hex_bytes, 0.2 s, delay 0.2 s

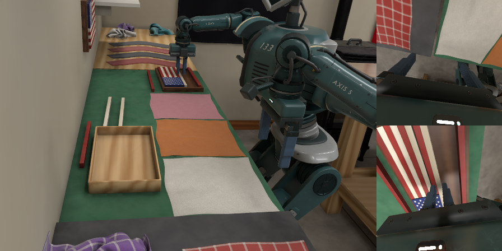R 4 487 1587, 0 100 0, 98 0 19, 16. L 209 362 685, 0 100 0, -16 0 99, 110. Base. Camera 535, 3 43 90, 100 -8 0

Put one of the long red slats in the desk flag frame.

73276A75181780C803DB4800800800800800800000800800800
